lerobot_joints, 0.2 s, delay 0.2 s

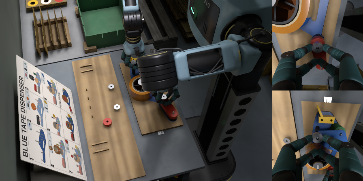R joints 66 53 -100 129 -119 73 77, 310 -133 89, -1 8 -100, -100 -6 0, 18, tips 18 -17 130, 19 17 131, -19 6 127, -19 -6 127. L joints 96 7 -134 126 -110 56 -55, 236 60 64, -1 8 -100, -100 -5 0, 18, tips 19 17 130, 19 -17 131, -19 -5 126, -19 6 127. Torso joints 831. Base. Camera 525 728 1063, -15 -59 -79, -97 26 -1
{"right_j1.pos": 66.0, "right_j2.pos": 52.9, "right_j3.pos": -99.9, "right_j4.pos": 129.2, "right_j5.pos": -119.0, "right_j6.pos": 72.9, "right_j7.pos": 77.4, "right_grip.pos": 16, "right_thumb_x.pos": 18.0, "right_thumb_y.pos": -17.2, "right_thumb_z.pos": 130.3, "right_index_x.pos": 18.6, "right_index_y.pos": 17.0, "right_index_z.pos": 130.9, "right_middle_x.pos": -18.6, "right_middle_y.pos": 5.5, "right_middle_z.pos": 126.8, "right_ring_x.pos": -18.6, "right_ring_y.pos": -5.7, "right_ring_z.pos": 126.8, "left_j1.pos": 96.4, "left_j2.pos": 6.9, "left_j3.pos": -134.0, "left_j4.pos": 125.9, "left_j5.pos": -109.6, "left_j6.pos": 55.8, "left_j7.pos": -54.9, "left_grip.pos": 16, "left_thumb_x.pos": 18.7, "left_thumb_y.pos": 16.7, "left_thumb_z.pos": 130.2, "left_index_x.pos": 18.6, "left_index_y.pos": -17.4, "left_index_z.pos": 130.8, "left_middle_x.pos": -18.6, "left_middle_y.pos": -5.1, "left_middle_z.pos": 126.4, "left_ring_x.pos": -18.6, "left_ring_y.pos": 6.2, "left_ring_z.pos": 126.6, "t1.pos": 831.0, "forward.pos": 0.0, "left.pos": 0.0, "turn_left.pos": 0.0}

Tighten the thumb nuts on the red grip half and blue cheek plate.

{"right_j1.pos": 59.6, "right_j2.pos": 53.3, "right_j3.pos": -93.7, "right_j4.pos": 129.4, "right_j5.pos": -126.1, "right_j6.pos": 77.2, "right_j7.pos": 136.9, "right_grip.pos": 3, "right_thumb_x.pos": 18.2, "right_thumb_y.pos": -1.8, "right_thumb_z.pos": 124.4, "right_index_x.pos": 18.6, "right_index_y.pos": -7.9, "right_index_z.pos": 119.9, "right_middle_x.pos": -18.6, "right_middle_y.pos": -4.8, "right_middle_z.pos": 120.7, "right_ring_x.pos": -18.6, "right_ring_y.pos": 5.4, "right_ring_z.pos": 121.6, "left_j1.pos": 104.0, "left_j2.pos": -1.7, "left_j3.pos": -138.9, "left_j4.pos": 125.8, "left_j5.pos": -112.5, "left_j6.pos": 47.2, "left_j7.pos": -104.9, "left_grip.pos": 3, "left_thumb_x.pos": 18.7, "left_thumb_y.pos": 1.3, "left_thumb_z.pos": 124.2, "left_index_x.pos": 18.6, "left_index_y.pos": 6.6, "left_index_z.pos": 120.3, "left_middle_x.pos": -18.6, "left_middle_y.pos": 4.7, "left_middle_z.pos": 120.5, "left_ring_x.pos": -18.6, "left_ring_y.pos": -4.4, "left_ring_z.pos": 120.8, "t1.pos": 831.4, "forward.pos": -0.2, "left.pos": 0.1, "turn_left.pos": 0.0}
